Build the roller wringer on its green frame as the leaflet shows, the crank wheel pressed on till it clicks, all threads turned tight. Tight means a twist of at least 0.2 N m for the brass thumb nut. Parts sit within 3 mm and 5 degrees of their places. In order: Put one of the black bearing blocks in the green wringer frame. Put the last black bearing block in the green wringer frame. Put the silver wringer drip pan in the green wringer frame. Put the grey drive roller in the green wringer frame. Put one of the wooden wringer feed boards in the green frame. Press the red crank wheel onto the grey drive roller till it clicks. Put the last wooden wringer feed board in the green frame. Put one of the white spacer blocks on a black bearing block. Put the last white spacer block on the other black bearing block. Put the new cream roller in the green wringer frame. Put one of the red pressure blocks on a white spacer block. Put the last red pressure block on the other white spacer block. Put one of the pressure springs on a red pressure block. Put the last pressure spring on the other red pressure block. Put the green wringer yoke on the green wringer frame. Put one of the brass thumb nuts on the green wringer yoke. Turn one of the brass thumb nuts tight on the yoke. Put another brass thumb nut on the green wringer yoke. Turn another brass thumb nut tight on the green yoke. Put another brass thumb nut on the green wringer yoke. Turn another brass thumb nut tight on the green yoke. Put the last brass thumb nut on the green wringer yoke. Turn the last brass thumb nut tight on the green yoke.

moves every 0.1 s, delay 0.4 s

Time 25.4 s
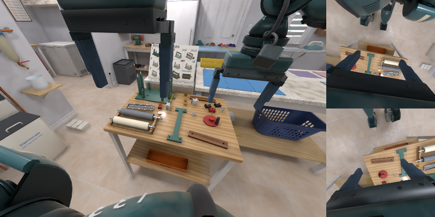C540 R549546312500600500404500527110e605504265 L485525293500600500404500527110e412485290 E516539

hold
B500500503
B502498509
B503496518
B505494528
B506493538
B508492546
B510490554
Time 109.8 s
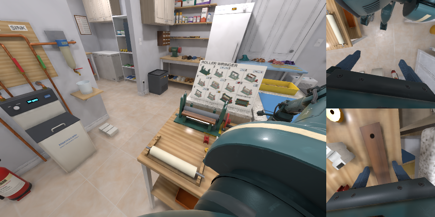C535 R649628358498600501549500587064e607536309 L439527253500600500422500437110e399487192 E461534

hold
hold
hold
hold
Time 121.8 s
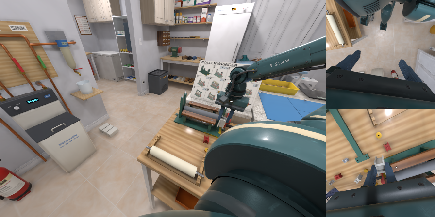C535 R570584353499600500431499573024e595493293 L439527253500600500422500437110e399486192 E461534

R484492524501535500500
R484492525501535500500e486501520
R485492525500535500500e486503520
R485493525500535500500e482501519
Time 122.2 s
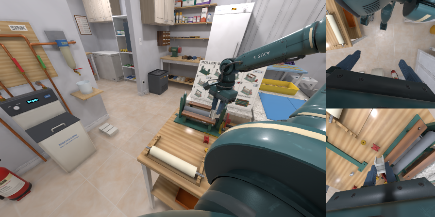C535 R563580364499600500475500597024e587492303 L439527253500600500422500437110e399487192 E461534

R485492524501535500500e484503518
R484492524501534500500e484504517
R485492524501535500500e485506518
R485492525501535500500e483506518
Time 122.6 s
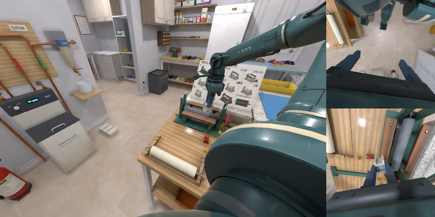C535 R557577374500600499526501596024e580492311 L439527253500600500422500437110e399487192 E461534

R485492525501535500500e484507518
R485492524501534500500e481507517
R485492524501534500500e481509517
R484492525501535500500e478509517
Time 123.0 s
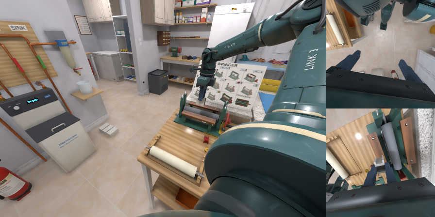C535 R550573384500600500570500571024e573494319 L439527253500600500422500437110e399487192 E461534

R485492525500535500500e478511518
R485493524500535500500e479514518
R485493524501535500500e478516518
R485494524501534500500e473517517
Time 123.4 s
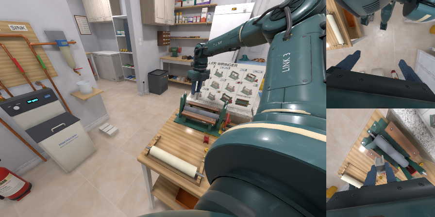C535 R544570395500600500596500528024e564498326 L439527253500600500422500437110e399487192 E461534

R486496523501532500500e474520517
R490509515500522500500e485519513
R496522507500511500500e495514508
R500521503500504500500
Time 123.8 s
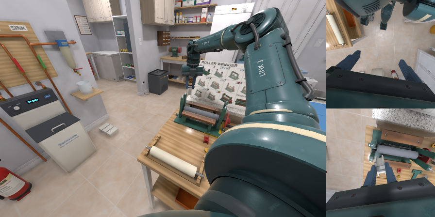C535 R537567405500600500597500477024e554505334 L439527253500600500422500437110e399487192 E461534

R500513501
R500506500
R500504499
hold
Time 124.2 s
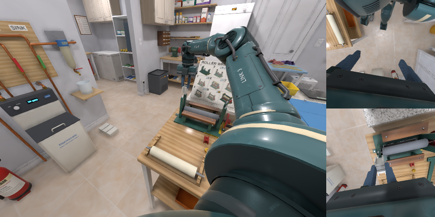C535 R534572411501600500587499451024e550511338 L439527253500600500422500437110e399487192 E461534

hold
hold
hold
hold
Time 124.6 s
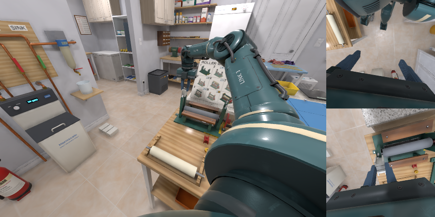C535 R534574411500600500587500451024e550511338 L439527253500600500422500437110e399487192 E461534

R500501500501500501500
R499502501
R500503501
R499504500
R500505500
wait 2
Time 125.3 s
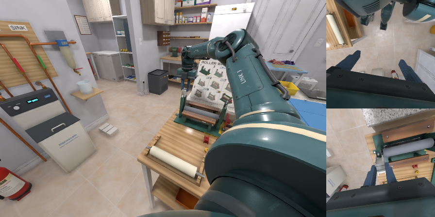C535 R533575411500600501587501451024e551511338 L439527253500600500422500437110e399487192 E461534

hold
R500509499
R500519499
R500525500
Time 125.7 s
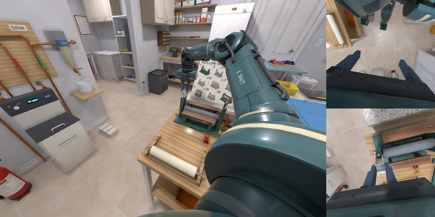C535 R534576411500600501587501451024e551512338 L439527253500600500422500437110e399487192 E461534

R499525500500499501500
R500525500
R500526499
R499526500
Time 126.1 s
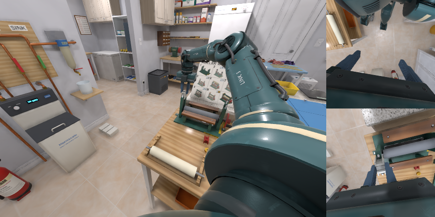C535 R533582411500600501587500451024e551514339 L439527253500600500422500437110e399487192 E461534

R499523500
R500517499
R500511499
R500506499
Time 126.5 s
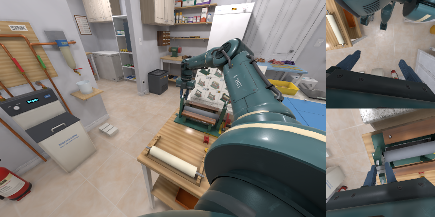C535 R533592411499600501588501452024e551518341 L439527253500600500422500437110e399487192 E461534

hold
hold
R499501500500500500510
R499501500500500500504
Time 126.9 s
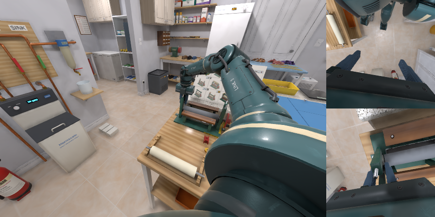C535 R533599411499600501588501452024e551520342 L439527253500600500422500437110e399487192 E461534

R500500500
hold
hold
R500500500
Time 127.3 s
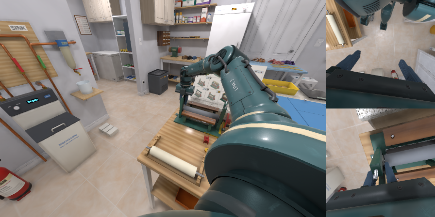C535 R533599411499600501588501452031e551520342 L439527253500600500422500437110e399487192 E461534

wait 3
R500486500
R500471500
R500456500
R502450499500501500500
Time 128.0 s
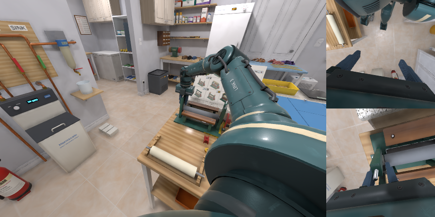C535 R533599411499600501588501452028e551520342 L439527253500600500422500437110e399487192 E461534

R509452495500504500500
R520461488500507499521
R533479479500512499500
R542493472500515500500
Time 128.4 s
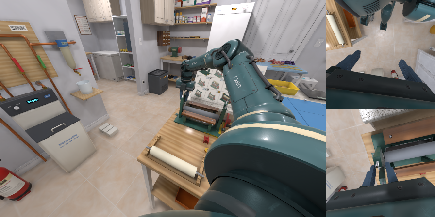C535 R533586411499600501588502452028e552513339 L439527253500600500422500437110e399487192 E461534

R546501469499517501500
R546502469499517500500
R546503469500517500500
R546502469500517500500
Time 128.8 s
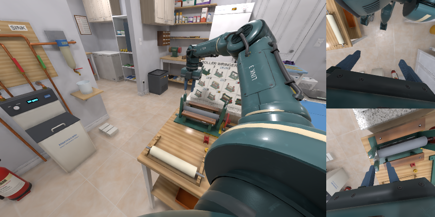C535 R544573404500600502580501440042e564503331 L439527253500600500422500437110e399487192 E461534

R547502469499517500500
R547502469499517499500
R547502469499518499500
R547501469500518499500
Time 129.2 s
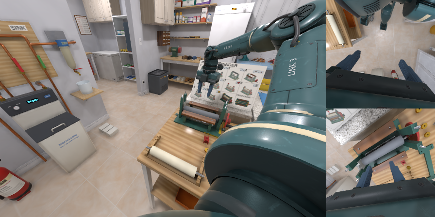C535 R563574391499600502563502422049e580499318 L439527253500600499422500437110e399487192 E461534

R548501469500517499500
R548501469500517499500
R547501469499517500500
R546501469499517500500
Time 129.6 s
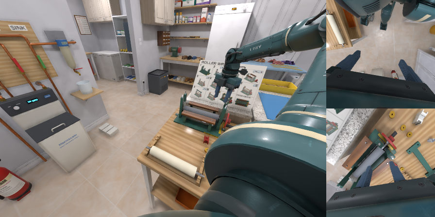C535 R583575378499600501541501409049e589495305 L439527253500600500422500437110e399487192 E461534

R547501469500517499500
R546503469500517499500
R543509472500516500500
R539518475499514500500
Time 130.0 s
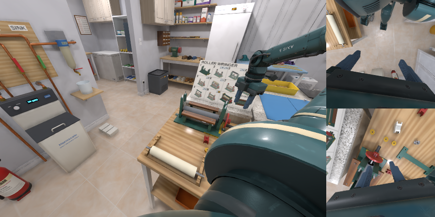C535 R603576365499600501517501401049e593493294 L439527253500600500422500437110e399487192 E461534

R528530482499510500500
R515540490500505499500
R505544496500502499500
R501542499
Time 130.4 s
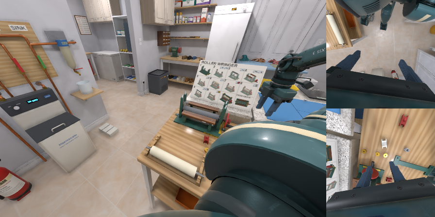C535 R622579352499600502493501400049e597494288 L439527253500600500422500437110e399487192 E461534

R500535501
R500525501
R500513500
hold
